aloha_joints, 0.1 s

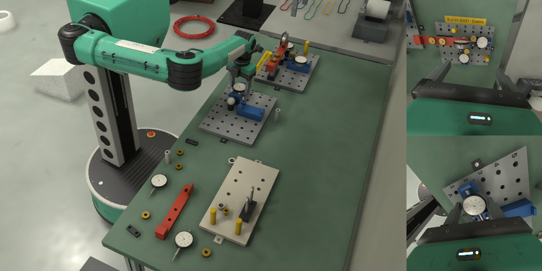R joints 94 -2 -103 90 -87 77 11, 480 148 65, 0 0 -100, 99 -15 0, 63. L joints 104 71 -87 94 96 -106 23, 551 502 272, 0 0 -100, 0 100 0, 110. Torso joints 599. Base. Camera 1019 -974 1028, -38 60 -71, 85 53 0
[1.818, 1.241, -1.510, 1.632, 1.669, -1.858, 0.409, 1.00, 1.634, -0.039, -1.802, 1.580, -1.510, 1.336, 0.186, 0.57, 0.599, 0.000, 0.000, 0.000]

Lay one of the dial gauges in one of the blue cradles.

[1.818, 1.241, -1.510, 1.632, 1.670, -1.858, 0.409, 1.00, 1.633, -0.040, -1.803, 1.578, -1.510, 1.336, 0.185, 0.60, 0.599, 0.000, 0.000, 0.000]
